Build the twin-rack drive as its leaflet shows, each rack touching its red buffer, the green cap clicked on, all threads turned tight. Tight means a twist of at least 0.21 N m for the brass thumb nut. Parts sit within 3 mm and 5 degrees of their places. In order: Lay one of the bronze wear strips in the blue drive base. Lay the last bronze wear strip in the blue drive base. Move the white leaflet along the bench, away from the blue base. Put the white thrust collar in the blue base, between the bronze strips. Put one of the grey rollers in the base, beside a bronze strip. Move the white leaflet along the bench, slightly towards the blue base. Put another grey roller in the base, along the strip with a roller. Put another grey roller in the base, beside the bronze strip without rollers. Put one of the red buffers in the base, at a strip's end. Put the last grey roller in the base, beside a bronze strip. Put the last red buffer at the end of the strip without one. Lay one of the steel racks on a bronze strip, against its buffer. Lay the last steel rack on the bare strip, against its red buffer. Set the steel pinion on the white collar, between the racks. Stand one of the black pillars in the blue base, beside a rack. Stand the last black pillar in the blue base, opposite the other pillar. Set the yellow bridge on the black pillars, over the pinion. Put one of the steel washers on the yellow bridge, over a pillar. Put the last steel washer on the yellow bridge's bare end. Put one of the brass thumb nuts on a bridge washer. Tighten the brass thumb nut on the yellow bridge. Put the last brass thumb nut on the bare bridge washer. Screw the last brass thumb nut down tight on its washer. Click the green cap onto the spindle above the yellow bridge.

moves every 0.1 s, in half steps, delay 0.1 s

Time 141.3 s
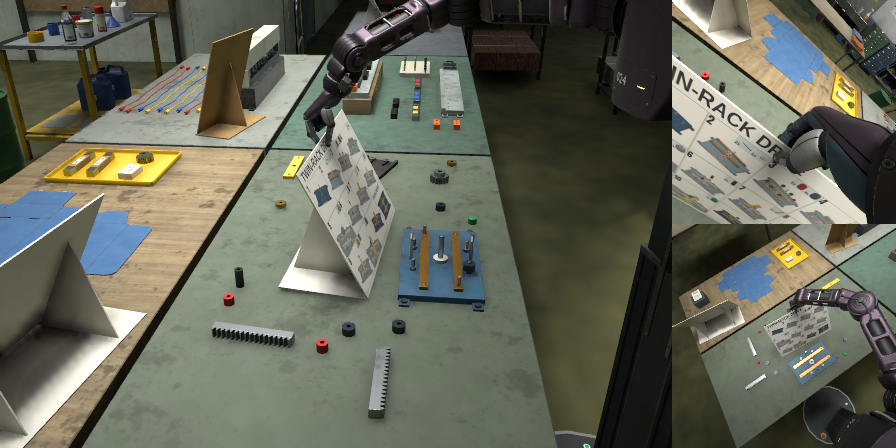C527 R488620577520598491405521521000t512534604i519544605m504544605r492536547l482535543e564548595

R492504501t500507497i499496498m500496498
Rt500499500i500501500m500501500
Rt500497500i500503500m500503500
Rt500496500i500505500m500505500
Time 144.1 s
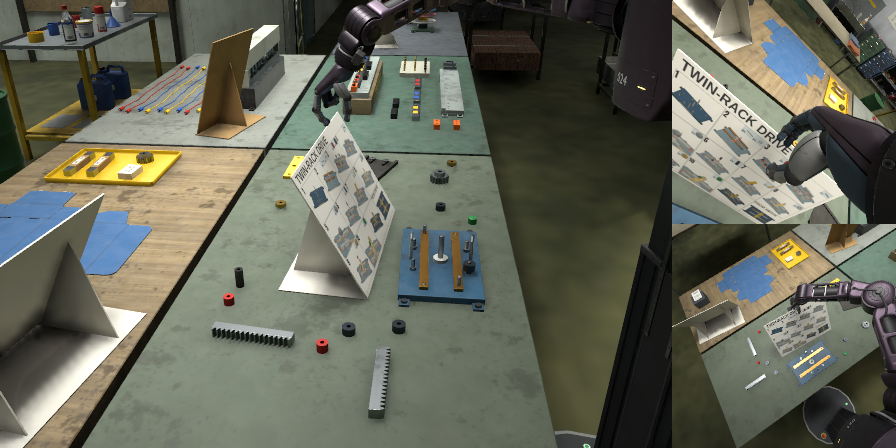C527 R496605576520598495404521521033t513517604i520562605m506562605r492534556l482533550e568538601

hold
hold
R504498488502496501500t500496500i500504500m500504500
R505500474500492503500
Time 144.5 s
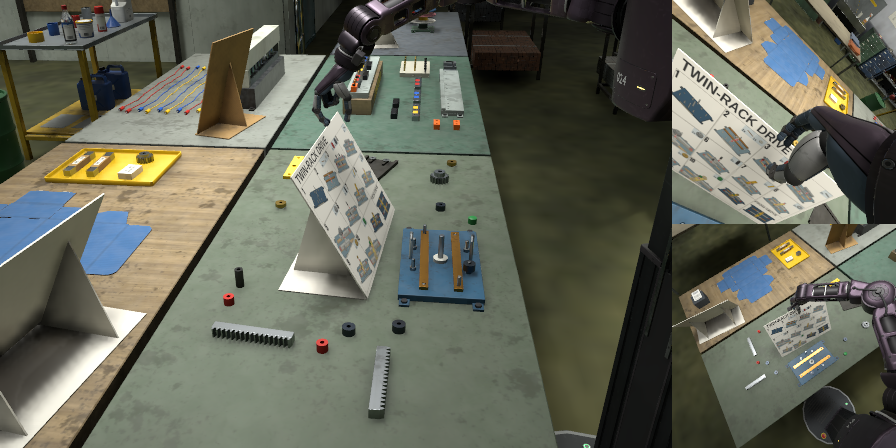C527 R496605576521598496404521520034t513516604i520563605m506563605r492534556l482533550e568538601

R504506450502486504500e491494485
R504510427501480506500e483498476
R507512401501472506500e479498468
R509516385499468507500e475502460
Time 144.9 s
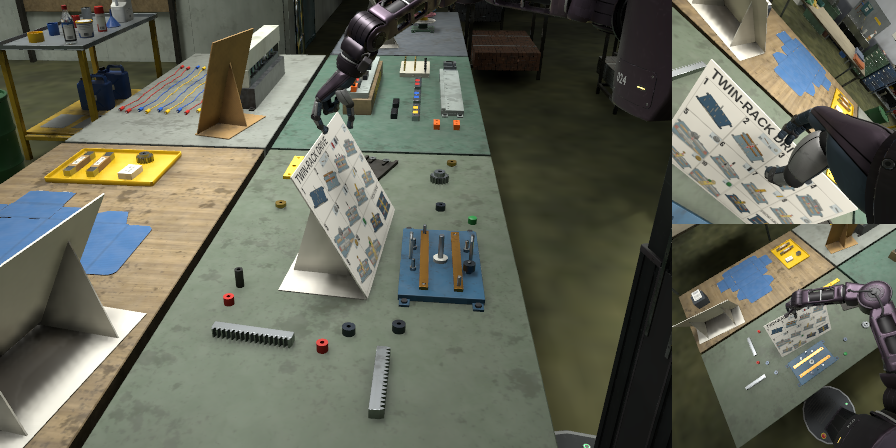C527 R496607563518598499402518507040t512513604i520566605m506566605r492534556l482533550e565538597

R509518375500464510500
R509518372500464510500
R511516373498462509500
R512518372498462509500
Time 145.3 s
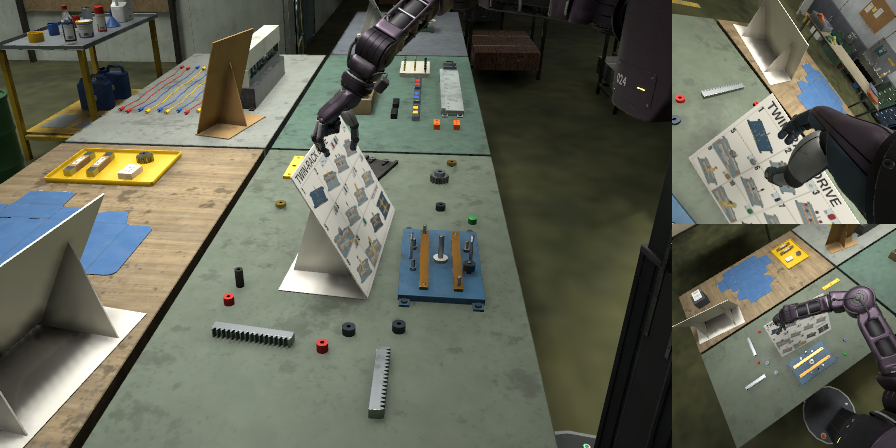C527 R497611538512599502402512483040t512513604i520566605m506566605r492534556l482533550e560540586

R509518372497462510500e472518432
R509518372495464509500e476514427
R509518375495464509500
R511518379495464509500
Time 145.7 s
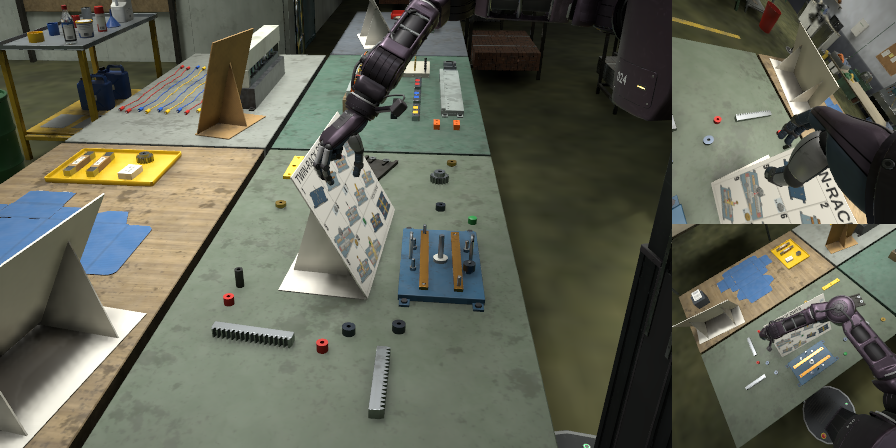C527 R499615513505600502409506458040t512513604i520566605m506566605r492534556l482533550e555543572

R509516395497470508500
R507512411495474506500
R506508438496482505500
R505504461498488503500
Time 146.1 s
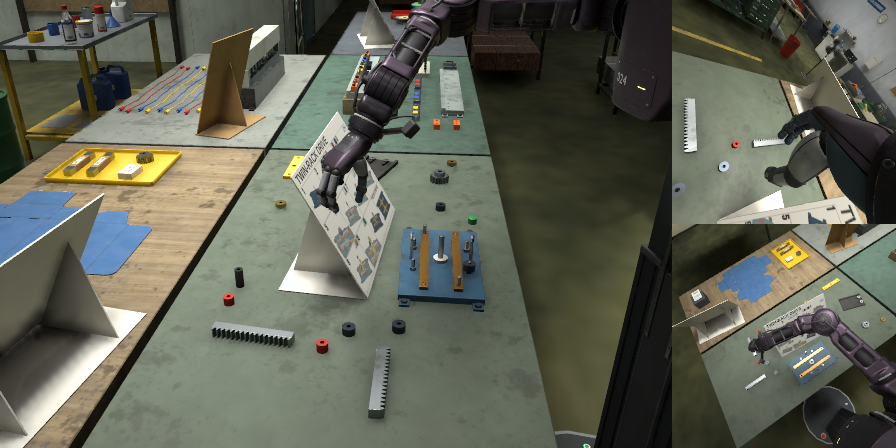C527 R500618495501600501419501442040t512513604i520566605m506566605r492534556l482533550e553548561

R504500482
R502500494
hold
hold
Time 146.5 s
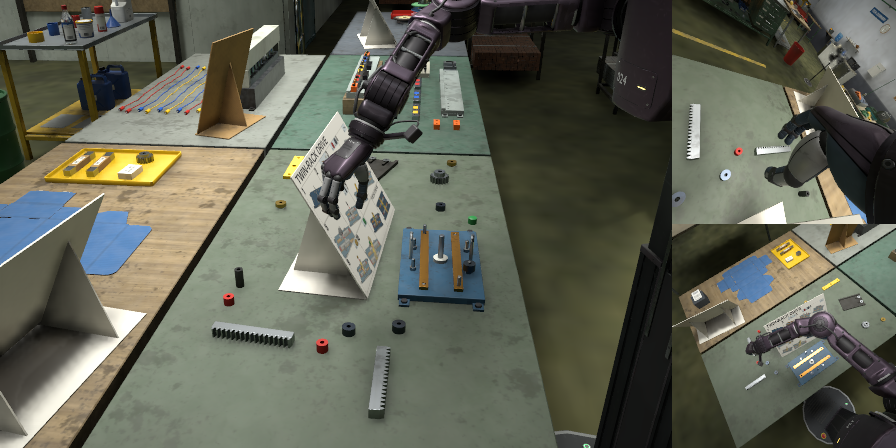C527 R500618493500600500420500440040t512513604i520566605m506566605r492534556l482533550e553549559

hold
hold
hold
R504506498e500500497
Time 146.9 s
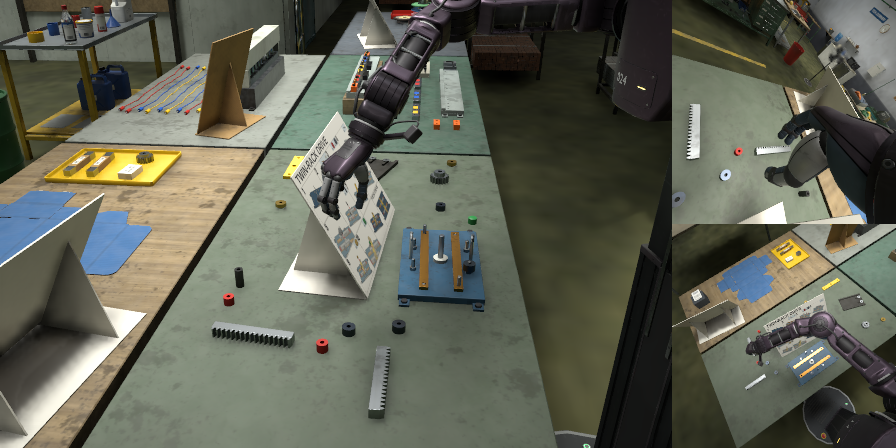C527 R500618493500600500420500440040t512513604i520566605m506566605r492534556l482533550e553549559

R502518497e499512494
R502530497e500530497
R501542498e500542500
R503554500e500552500
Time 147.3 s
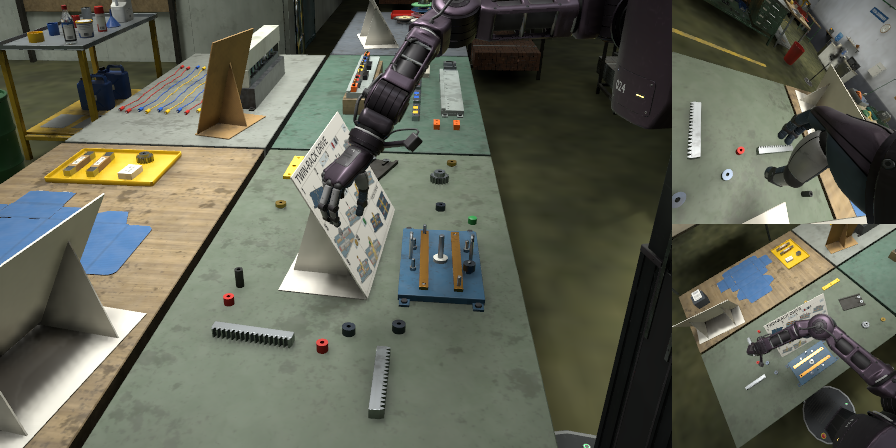C527 R500624493500600500420500440040t512513604i520566605m506566605r492534556l482533550e553554559

R503556500e500554500
R503552500e500552500
R501544498e500546500
R502544497e500546500
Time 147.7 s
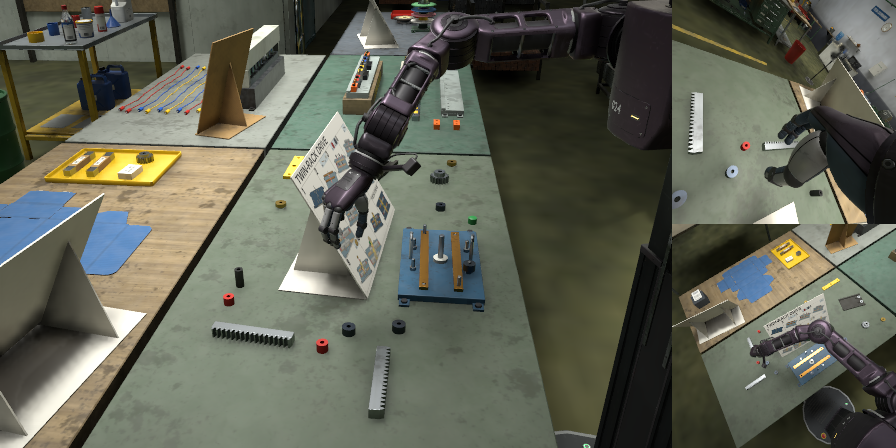C527 R500635493500600500420500440040t512513604i520566605m506566605r492534556l482533550e553564559

R502544497e500548500
R504548498e500550500
R503540500e500540503
R503540500e498540499
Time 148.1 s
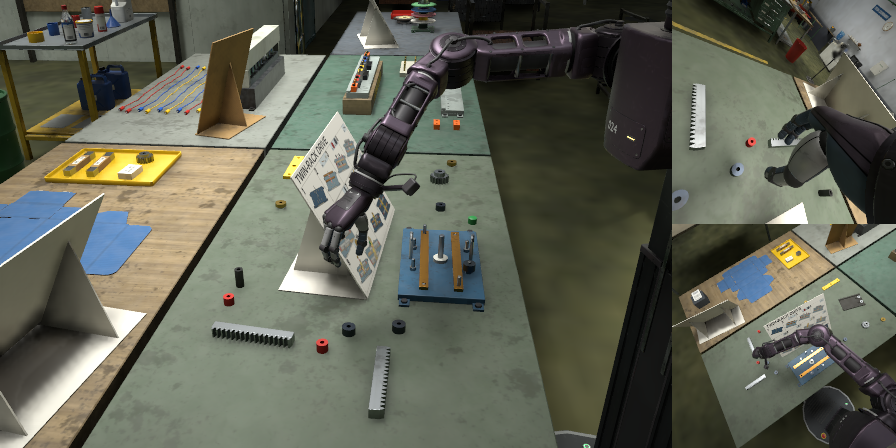C527 R500644493500600500420500440040t512513604i520566605m506566605r492534556l482533550e553573559

R502544497e500546500
R502550497e500552500
R502548497e500550500
R501538498e500542503
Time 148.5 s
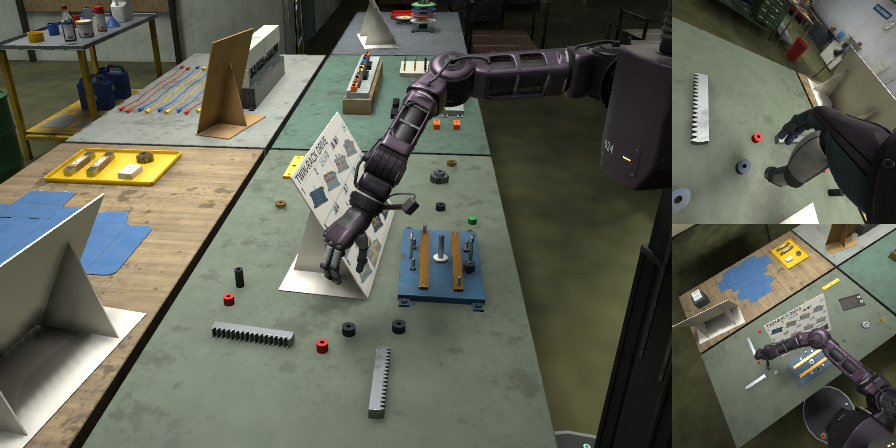C527 R500653493500600500420500440040t512513604i520566605m506566605r492534556l482533550e553583559

R503526500
Re500514503
hold
hold
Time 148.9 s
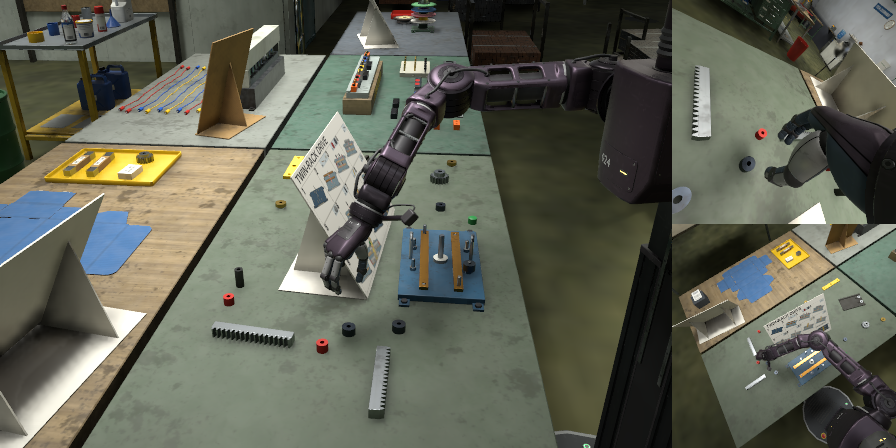C527 R500656493500600500420500440040t512513604i520566605m506566605r492534556l482533550e553587559

R502500497
hold
hold
R501514498
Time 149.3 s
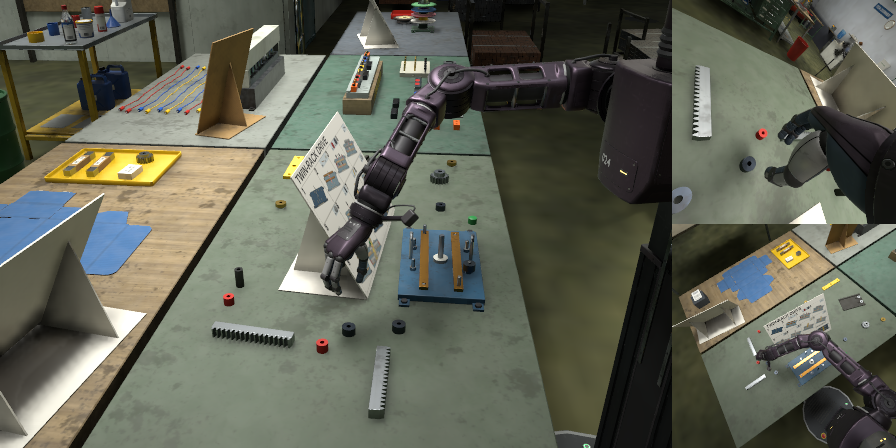C527 R500656493500600500420500440040t512513604i520566605m506566605r492534556l482533550e553587559

R501530498
R503556500
R502570501
R503566500
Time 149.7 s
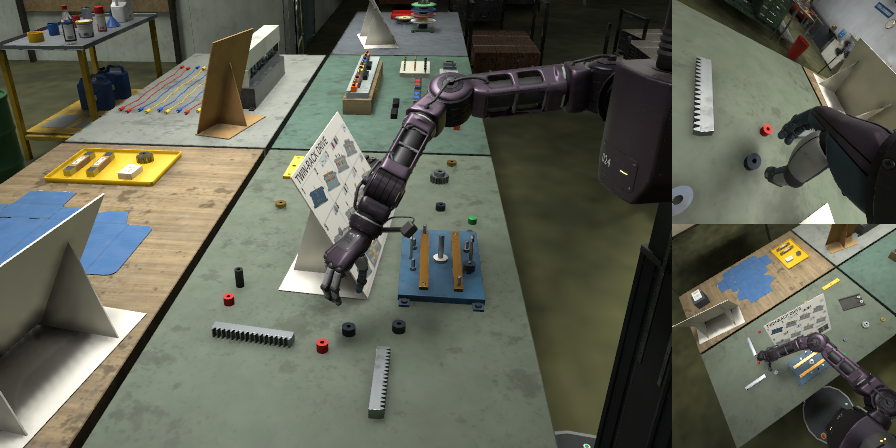C527 R500666494500600500420500440040t512513604i520566605m506566605r492534556l482533550e553593557

R503546500
R501524498
hold
hold
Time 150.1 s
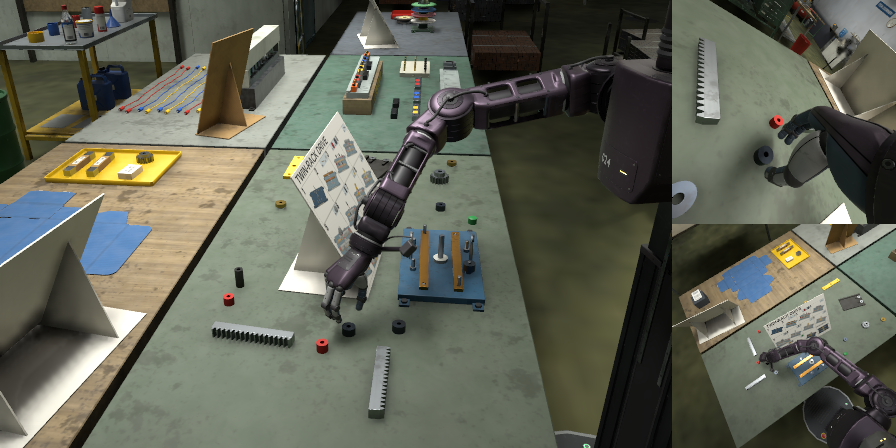C527 R500672494500600500420500440040t512513604i520566605m506566605r492534556l482533550e554598556

hold
hold
hold
R503498500
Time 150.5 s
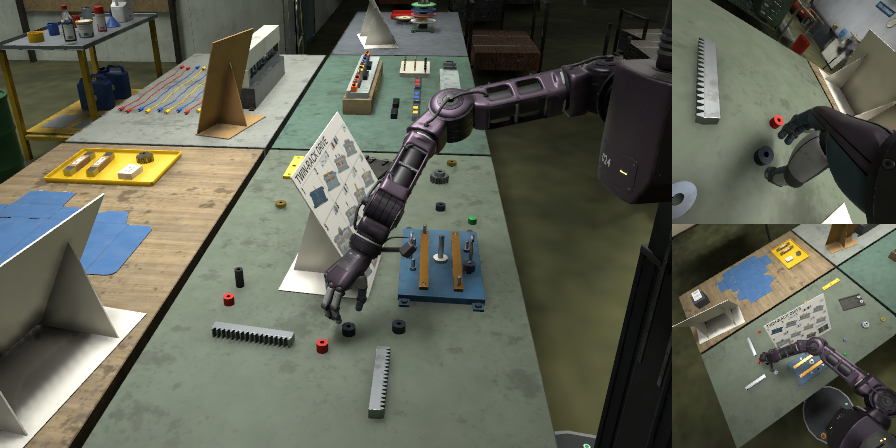C527 R499672494500600500420500440040t512513604i520566605m506566605r492534556l482533550e554598556

hold
hold
hold
R502508497
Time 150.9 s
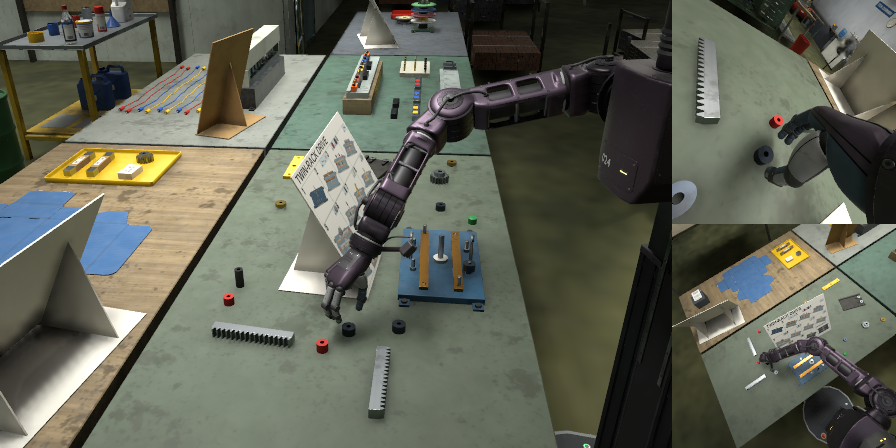C527 R500672494500600500420500440040t512513604i520566605m506566605r492534556l482533550e554598556

R502518494
R503530492
R503534492t500506500i500494500m500494500e504520482
R504532495t500502500i500499500m500499500
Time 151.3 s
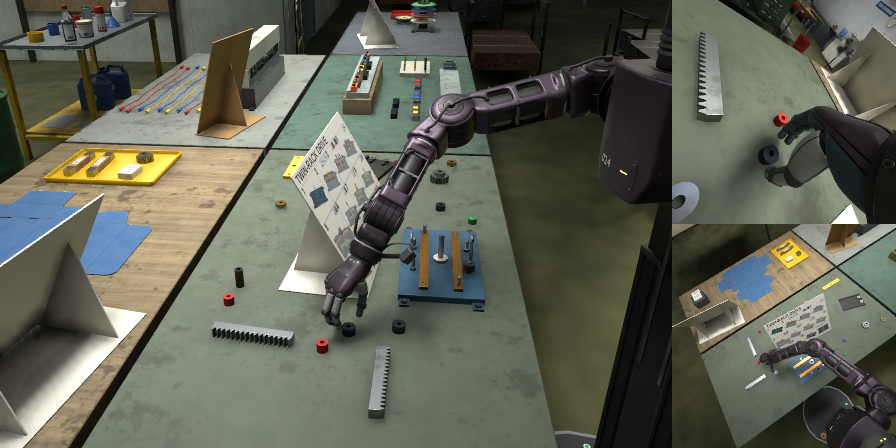C527 R500677493500600500420500440040t512513604i520566605m506566605r492534556l482533550e554600554

R501524498499500502500t500507500i500497500m500498500r500500499l500500499
R501514498t500504500i500495500m500495500r499500500l500499500
Ri500495500m500495500
Rt500503500i500495500m500495500
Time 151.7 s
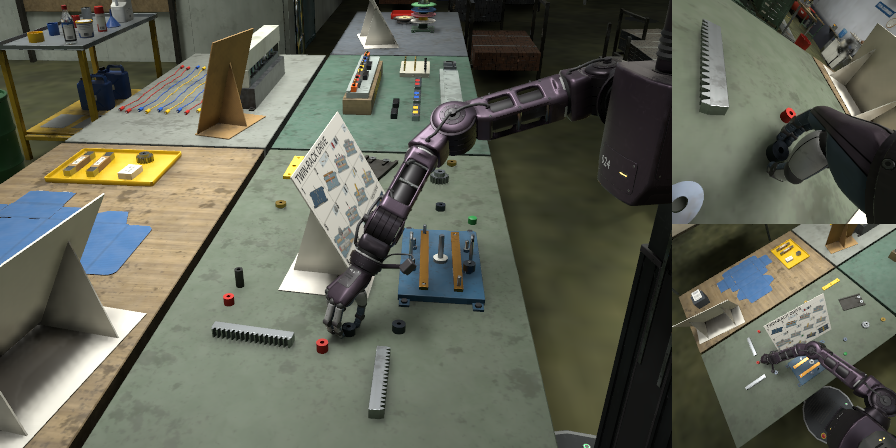C527 R500681493500600499420500440027t513520604i520559605m506559605r491534555l482532550e555604552

Rt500503500i500496500m500496500
Rt500503500r501500500
hold
Rt501508498i500496499m500497499r500501498l501501498
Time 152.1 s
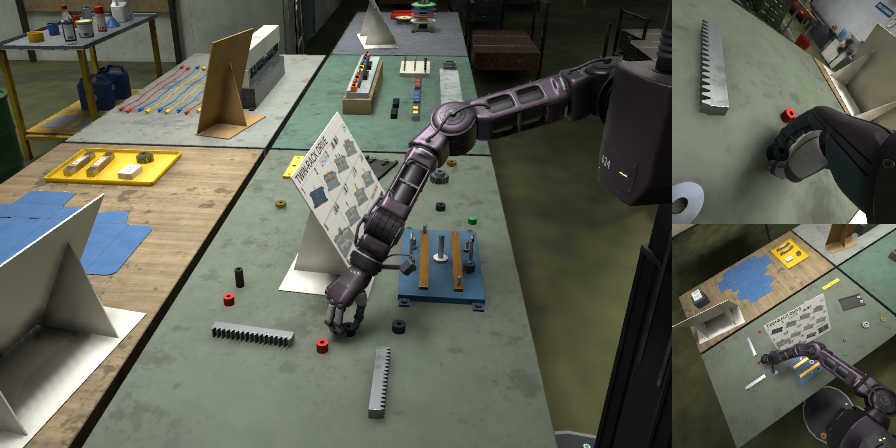C527 R500681493500600499420500440022t513521604i520556605m506556605r492534555l482532550e555604552

Rt501513496i499493498m499495498r500500497
Rl501500498
R503492500t501512497i499492498m500495498r500500498l500500498
R503478500t501511498r500500498l500500498
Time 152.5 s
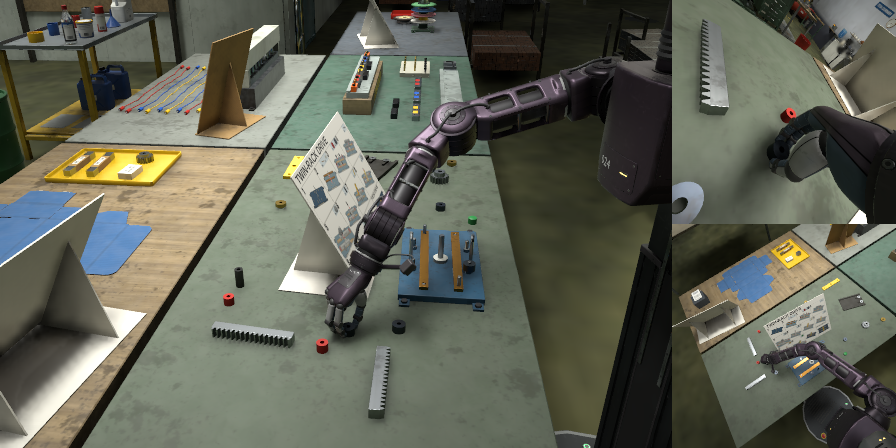C527 R500681493500600499420500440018t512524603i520556605m505554604r492534553l483533548e555604552

R504450501500498500500t501506499i499494499m500497500r500500498l500500498
R509422505500496500500m500498500r500500498l500500498
R522404515500490500500t502506499i499496499m500499500r500500498e492422552
R539402528500482500500t502505499r500501498l500501498
